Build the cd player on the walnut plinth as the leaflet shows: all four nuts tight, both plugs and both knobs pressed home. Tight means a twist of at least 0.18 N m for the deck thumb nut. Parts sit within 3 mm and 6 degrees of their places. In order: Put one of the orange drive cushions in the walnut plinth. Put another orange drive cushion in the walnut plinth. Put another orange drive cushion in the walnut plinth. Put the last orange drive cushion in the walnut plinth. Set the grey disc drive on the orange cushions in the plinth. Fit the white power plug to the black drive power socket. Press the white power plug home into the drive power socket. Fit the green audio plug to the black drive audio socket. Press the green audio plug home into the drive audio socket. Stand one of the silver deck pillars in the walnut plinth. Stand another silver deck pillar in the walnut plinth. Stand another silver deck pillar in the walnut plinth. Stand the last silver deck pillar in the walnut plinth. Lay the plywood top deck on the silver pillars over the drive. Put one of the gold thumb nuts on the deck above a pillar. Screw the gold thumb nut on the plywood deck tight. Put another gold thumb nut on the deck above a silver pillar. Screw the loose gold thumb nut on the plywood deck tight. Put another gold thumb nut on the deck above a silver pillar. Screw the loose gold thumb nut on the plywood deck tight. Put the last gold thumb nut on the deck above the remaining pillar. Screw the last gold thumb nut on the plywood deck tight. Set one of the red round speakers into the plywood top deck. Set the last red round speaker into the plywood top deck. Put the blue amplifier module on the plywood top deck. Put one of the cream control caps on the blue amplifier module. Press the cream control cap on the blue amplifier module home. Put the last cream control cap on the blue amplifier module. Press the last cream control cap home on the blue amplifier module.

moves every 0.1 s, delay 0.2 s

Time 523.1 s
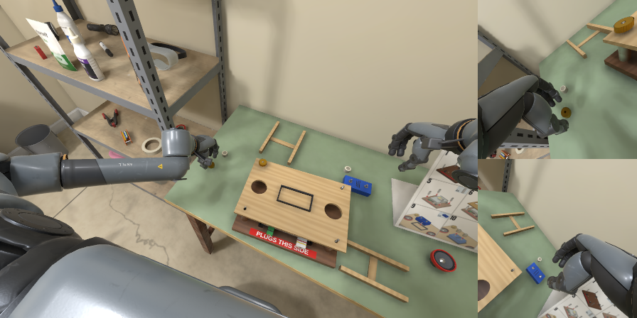C553 R595603330500600499511501599030t517524623i526570624m506570625r487540567e628547222 L472654366500600501462500408039t517481623i526426625m506425624r487460567e392576294

L501521503
L500512500
R500499499 L500504499
hold
hold
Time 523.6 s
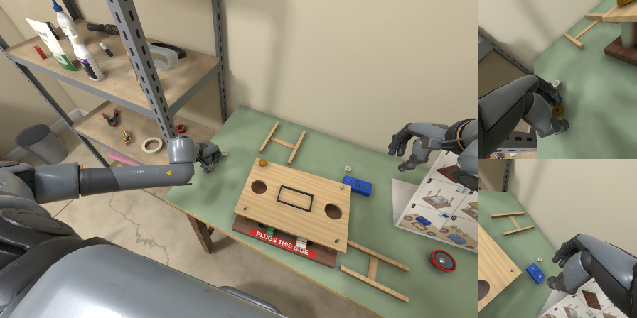C553 R595603330500600499511501599030t517524623i526570624m506570625r487540567e628547222 L473665368500600500461500408039t517481623i526426625m506425624r487460567e396584294

L500502500
L500503500
Li500499500
hold
L499503500499500500500
hold
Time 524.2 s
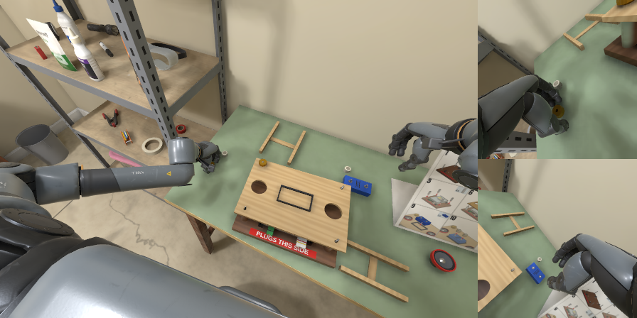C553 R595603330500600499511501599030t517524623i526570624m506570625r487540567e628546222 L473665368500600501461501408038t517481623i526426625m506425624r487460567e396584294

hold
L499501501t500498500i500502500m500503500
L499498502t500496500i500505500m500505500
hold
Lt500496500i500505500m500505500
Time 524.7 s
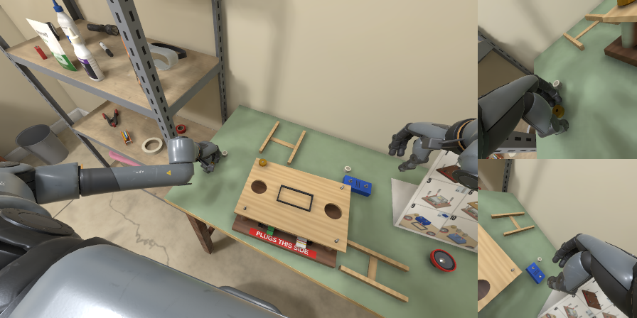C553 R595603330500600499511501599030t517524623i526570624m506570625r487540567e628546222 L473665368500600500461500408037t517480623i526427625m506427624r487460567e396584295

Lt500496500i500505500m500505500
Li500505500m500505500
L500500500t500497500i500505500m500505500
L500501500t500496500i500505500m500505500
Li500505500m500505500
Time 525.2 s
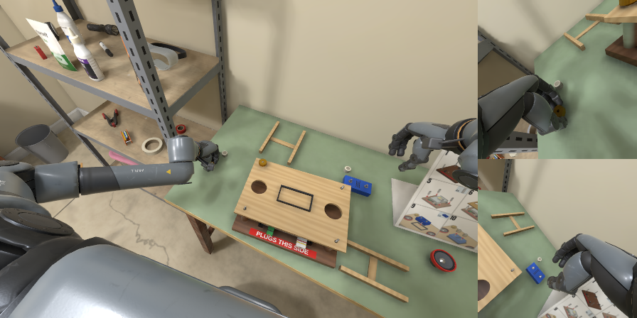C553 R595603330500600499511501599030t517524623i526570624m506570625r487540567e628546222 L473664368500600500461500408023t517475623i525435625m506434625r487460567e396583295

Lt500501500i500503500m500505500
Lt500495499i500502499m500502499r500500499
Lt501488497i500504498m500503498r500500497
Lt501482495i500506498m500505497
Lt501484496r500500497
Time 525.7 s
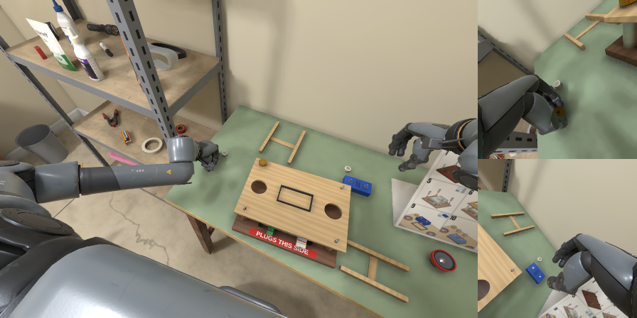C553 R595603330500600499511501599030t517524623i526570624m506570625r487540567e628546222 L473665368500600500461500408019t517474624i525439625m506439625r487460566e396583295

R501498500 L500497500i499507498m500508497r500500497
R506491498500499500500 L502483499r500500497e496488504
R514484494500497500500 L507467497i499508498r500500497e494480506
R523486489501497500500 L518460489500499500500r500500497
R529493484501498500500 L528462481500498500500
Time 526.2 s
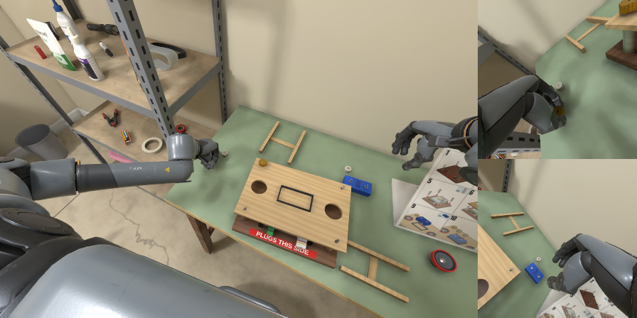C553 R597600329500600499509501600030t517524623i526570624m506570625r487540567e628545221 L473660368500600500462500408017t517472623i525439624m506438625r487460561e395581295

R528497485 L536466477500498500500r500499497
R522498489500499500500 L539471476500498500500
R512499494 L541476474
L541479473500499500500e523515515
R500500500 L542481472t502485496r500499499
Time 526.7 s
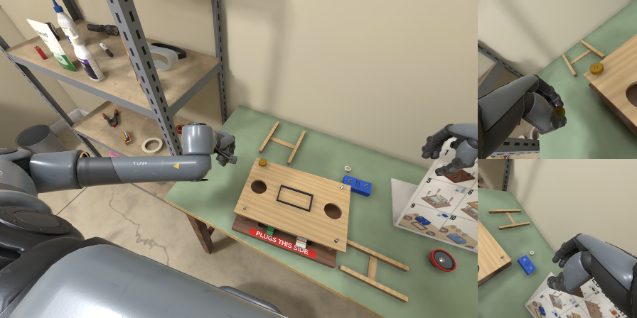C553 R610597323500600500506500600030t517524623i526570624m506570625r487540567e625536211 L490642357500600500465500406017t517472623i525439625m506438624r487459557e397580299

L543484470
L543488468
L542492467499502500500e536519512
L541495465499505500500e536516511
L540497464500506500500e537516508
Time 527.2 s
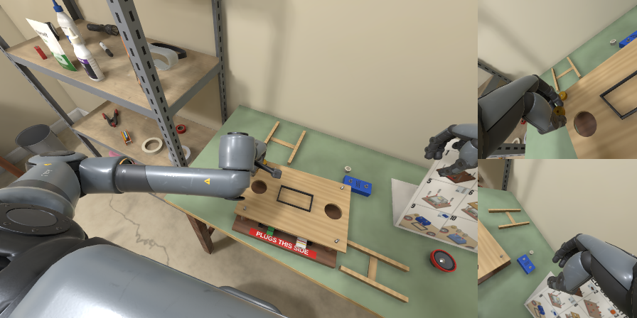C553 R611597323500600500506500600030t517524623i526570624m506570625r487540567e625535210 L513633341500600500465500406017t517472623i525439625m506438624r487458556e412590306

L538499462500506500500e538515505
L537498461500506500500e538513503
L537498460500506500500e539512501
L537497460500507500500e541511500
L536497460500507500500e541509498
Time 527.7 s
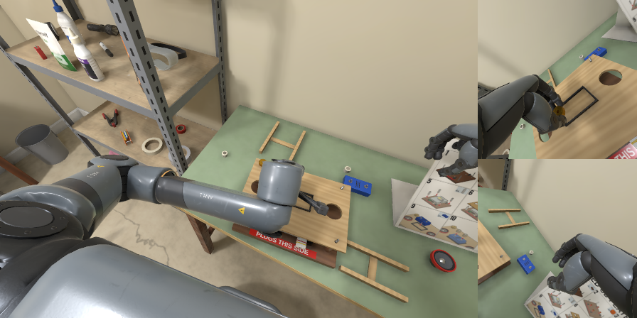C553 R611597323500600500506500600030t517524623i526570624m506570625r487540567e625535210 L535632321500600500455500410017t517472623i525439625m506438624r487458556e432599310

L535496460499507499500e541507496
L535497459499507499500e542505494
L534499460500506500500e541503492
L530502466500505500500
L523506474500504499500
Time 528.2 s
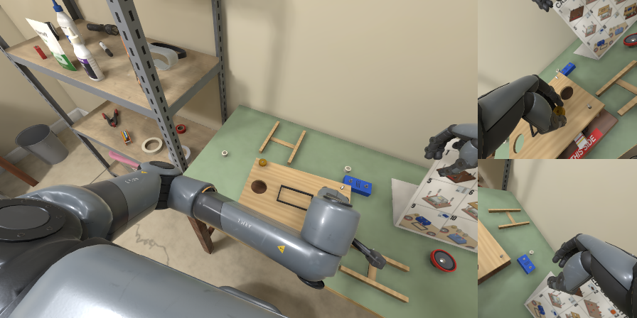C553 R611597323500600500506500600030t517524623i526570624m506570625r487540567e625535210 L555631299500600500444500417017t517472623i525439625m506438624r487458556e455603309

L512506485
L503502495
L499500500499501500500
hold
L500500500500500500500
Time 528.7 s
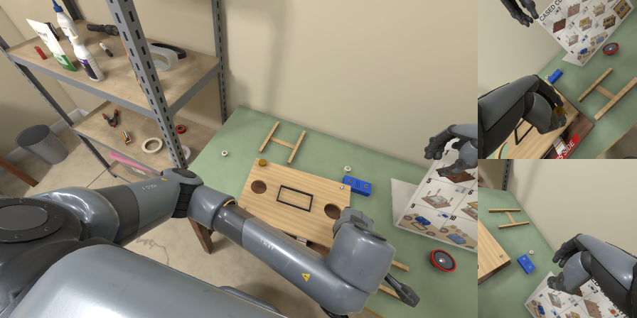C553 R611597323500600500506500600030t517524623i526570624m506570625r487540567e625535210 L563633290500600500441500420017t517472623i525439625m506438624r487458556e467604305

hold
L500501500
L502508504
L504515507
L503514507
